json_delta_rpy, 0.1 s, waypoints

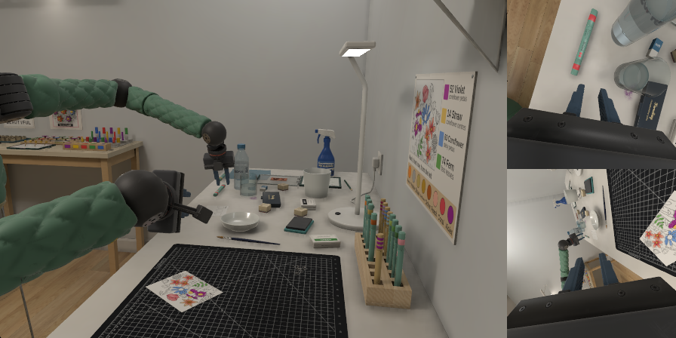R 711 -8 205, -2 94 -34, 1 -34 -94, 28. L 608 684 70, 5 34 -94, 99 13 10, 27. Base. Camera 997 -750 457, -18 96 -22, 98 19 0

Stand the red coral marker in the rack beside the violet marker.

{"right": {"position": {"x": 0.0, "y": 0.4, "z": -0.1}, "rotation": {"roll": -0.3, "pitch": 0.1, "yaw": -0.2}}, "left": {"position": {"x": -39.6, "y": 49.6, "z": -19.9}, "rotation": {"roll": 9.2, "pitch": 6.9, "yaw": -5.3}}}
